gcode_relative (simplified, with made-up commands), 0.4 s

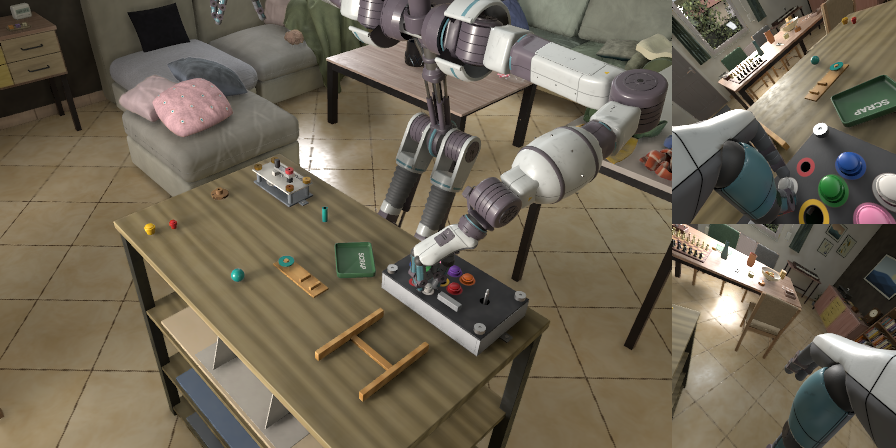R 419 -459 1312, -1 0 -100, 90 -44 -1, 119, tips 21 -14 152, 30 130 154, 6 130 155. L 601 569 974, 1 -2 -100, -93 37 -2, 6, tips 21 -39 153, 24 -75 155, 9 -55 79. Base. Camera 1390 1165 1862, -52 -61 -60, -76 65 0

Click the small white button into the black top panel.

T2 G91 G1 X0.1 Y0.0 Z0.9 A0.0 B0.0 C0.0 S7.5
T2 M100 (thumb) -1.5 11.1 2.5
T2 M100 (index) -2.1 -11.7 4.0
